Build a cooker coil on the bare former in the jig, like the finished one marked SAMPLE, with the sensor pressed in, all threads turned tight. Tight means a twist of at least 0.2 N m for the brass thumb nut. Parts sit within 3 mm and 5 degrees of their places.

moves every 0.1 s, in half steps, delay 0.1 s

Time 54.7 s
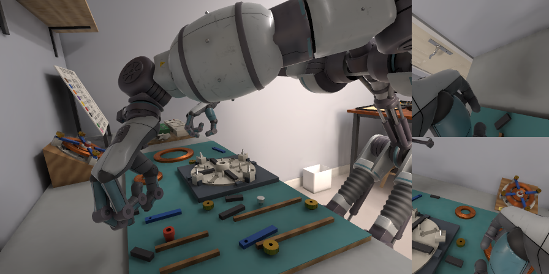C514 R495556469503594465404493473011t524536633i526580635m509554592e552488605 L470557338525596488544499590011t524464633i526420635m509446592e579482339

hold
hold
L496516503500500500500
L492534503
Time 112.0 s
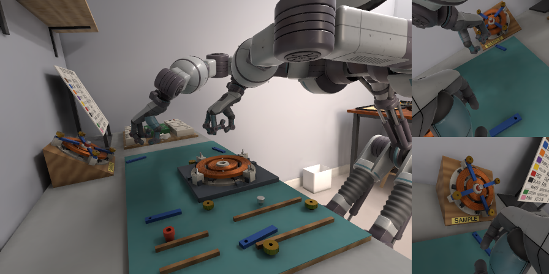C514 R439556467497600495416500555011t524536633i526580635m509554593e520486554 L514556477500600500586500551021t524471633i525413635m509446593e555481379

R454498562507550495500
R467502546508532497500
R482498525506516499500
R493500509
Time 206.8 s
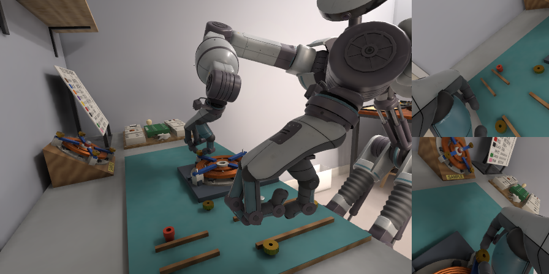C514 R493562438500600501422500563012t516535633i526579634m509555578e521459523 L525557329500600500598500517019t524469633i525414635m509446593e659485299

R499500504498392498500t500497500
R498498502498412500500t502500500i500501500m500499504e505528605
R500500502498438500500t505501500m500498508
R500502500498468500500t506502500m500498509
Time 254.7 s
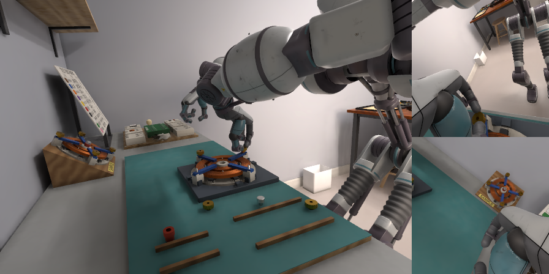C514 R487548514500600499412499453017t524532633i526585635m509555592e575494623 L529562436499600501430500429009t524462632i527422636m509444579e578486338

L500502502498620498500e425492596
L502504500496620499500e435478594
L502504500496620501500e445478586
L502502500496610501500e459476570
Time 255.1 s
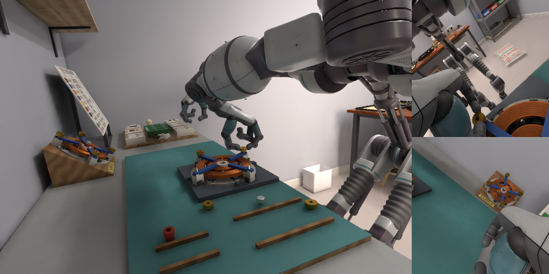C514 R487548514500600499412500453017t524532633i526585635m509555592e575494622 L529562436500600502400500507009t524463632i527423635m509444579e566484356

L500502500496588501500e475450559
L500502498496558501500e485448545
L500502500496526501500
L498502500496508501500
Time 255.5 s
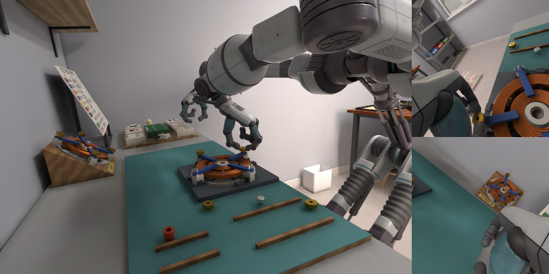C514 R487548514500600499412499453017t524532633i526585635m509555592e575494623 L530562436501600501413500550009t524463632i527423635m509444579e563477364

hold
hold
L500500500500500500500
hold
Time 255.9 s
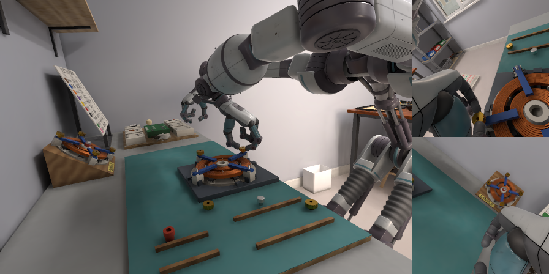C514 R487548514500600499412499453017t524532633i526585635m509555592e575494623 L530562436501600500414500551009t524463632i527423635m509444579e563477364

hold
hold
Lt500494498i501508496
Lt500497500i501505498e497526494
Le498552486
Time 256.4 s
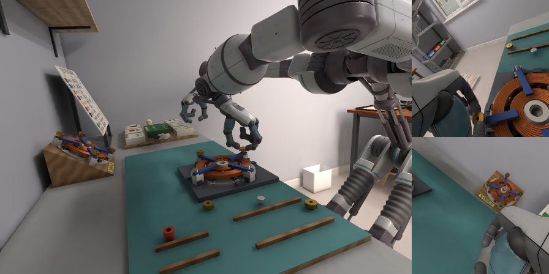C514 R487548514500600499412499453017t524532633i526585635m509555592e575494623 L530561436501600500414500551009t524463632i527423635m509444579e563478364

Lt500496499e499562482
Lt500495498i501506497e498560488
Lt500494498i500507497e500558488
L498502500498498500500i500506497e499554494
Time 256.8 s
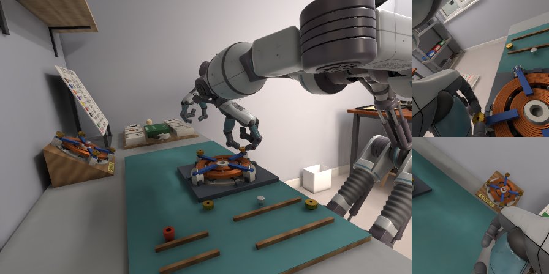C514 R487548514500600499412499453017t524532633i526585635m509555592e575494623 L530561436501600501414500550009t524463633i527423636m509444579e562490360

L500504500498492500500t500498500i500503499
L500504500500484500500t501500500i501500500e502500498
L500504500500464500500t501501500i501499500
L498504502500440500500t501502500
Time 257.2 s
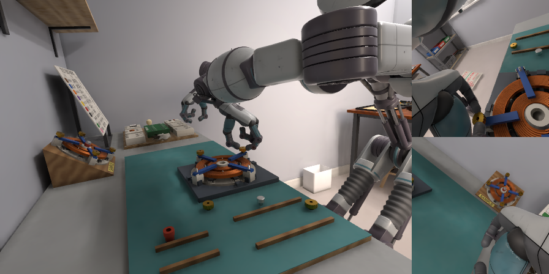C514 R487548514500600499412499453017t524532633i526585635m509555592e575494623 L530561436500600500408500539010t524463632i527422636m509444579e563494359

L498504500500414500500i500499500e524512460
L498502498500394500500t500503501i499498500
L498500498502382500500e554506422
L498498498502380500500
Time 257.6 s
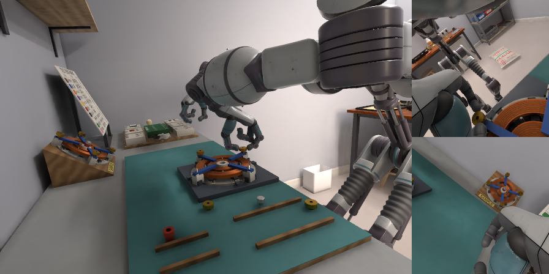C514 R487548514500600499412499453017t524532633i526585635m509555592e575494623 L529562436500600499405500470014t524466633i526420636m509444579e570496348

L498496498502380502500t500499500i500498500m500501505e576498408
L500498498504380501500m500501507e586492407
L500498498504382501500m500502509
L500498498504388501500m500500507e583470427
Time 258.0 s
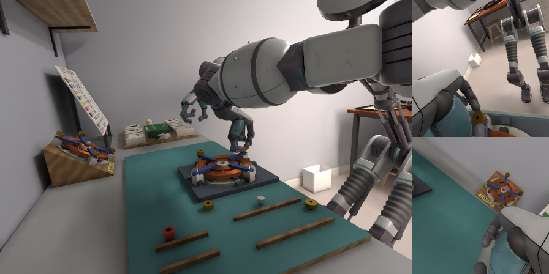C514 R487548514500600499412499453017t524532633i526585635m509555592e575494623 L529562436500600498460498408013t524466633i526418636m509446586e585494331

L500500498504402501500m500500506
L500496500505416503500e558452460
L500498500503426504500
L502498500502432502500m500500501
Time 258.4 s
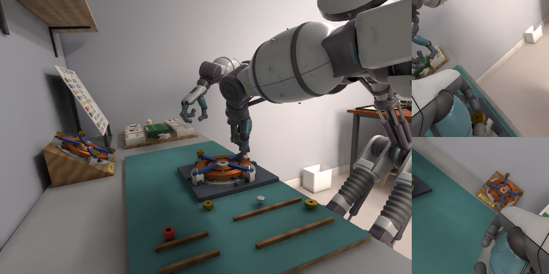C514 R487548514500600499412500453017t524532633i526585635m509555592e575495623 L528562436501600499522498402013t524466633i526418636m509446591e596484322

L502498500502438502500e526436496
L502498500502444502500
L500498500500446502500e510428512
L502502498500446502500
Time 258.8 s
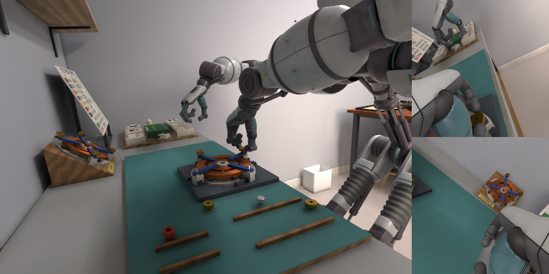C514 R487548514500600499412500453017t524532633i526585635m509555592e575494623 L529562436501600500560499420013t524466633i526418636m509446592e600471323

L502498498498446502500
L502500500498444502500e494498503
L500498500498440502500m500500501
L500500500500438502500e479514510
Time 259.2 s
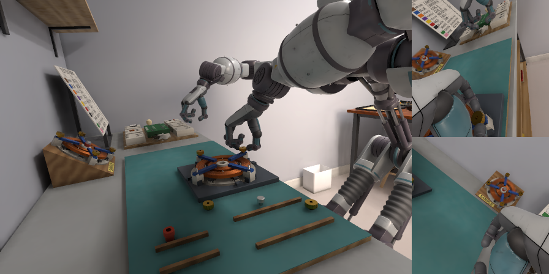C514 R487548514500600499412499453017t524532633i526585635m509555592e575494623 L529562435501600500587499450013t524466633i526418636m509446592e599469324

L500500500500428502500
L500500500498416500500e446502541
L502500502496404501500
L500498502496392501500e409490588
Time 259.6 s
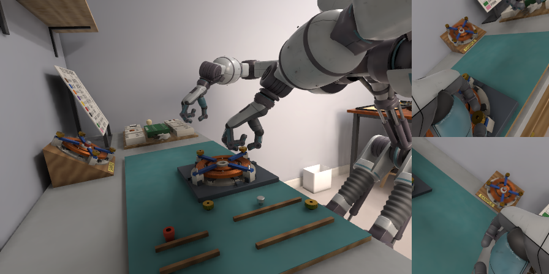C514 R487548514500600499412500453017t524532633i526585635m509555592e575494623 L529562435501600502600499506013t524465633i526418636m509446593e590471331

L500500502496384501500e402494604
L500500502494382499500e404500607
L502500502494380499500e413500612
L502500502493380497500e431450623
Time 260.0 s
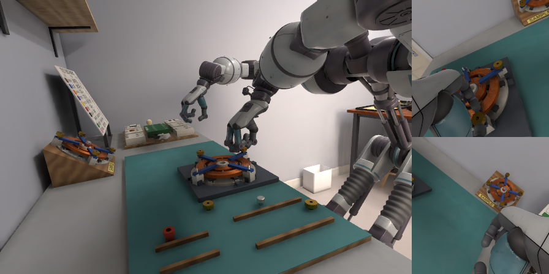C514 R487548514500600499412500453017t524532633i526585635m509555592e575494623 L529562435500600503562498579013t524466633i526418636m509446593e572471350

L500498502493396497500e453440605
L501494504494432499500
L502498502496462499500
L500498498498476498500
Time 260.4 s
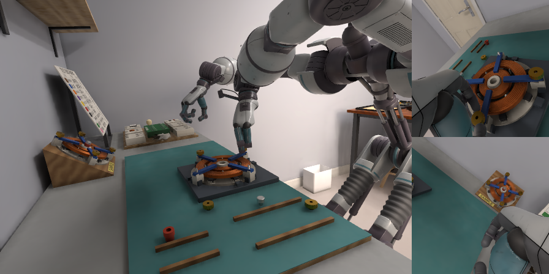C514 R487548515500600499412500453017t524532633i526585635m509555592e575494623 L530562436499600500512500599013t524466633i526418636m509446593e566465364

L500500498500480498500
L500502500500480498500e495498509
L500500502500480498500e497482519
L500500502498480500500e500450536
